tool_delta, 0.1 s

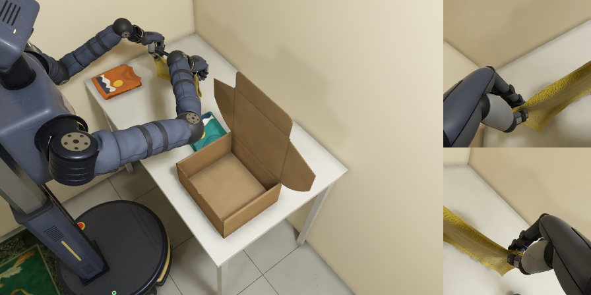R -111 997 1080, -2 99 14, 57 -10 81, 2, tips 15 35 125, 21 51 126, 4 51 125, -13 47 122, -28 49 110. L -260 998 1205, 14 99 -1, -71 9 -70, 2, tips 16 -29 124, 20 -46 124, 4 -46 125, -12 -47 122, -27 -49 109. Base. Camera 1933, 0 81 59, 100 0 0

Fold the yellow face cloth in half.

R493507501498499505498t501514496i499492497m499498498l500500500 L505484503502501505498t501490498i500505499m500503499r500500500 B500500500
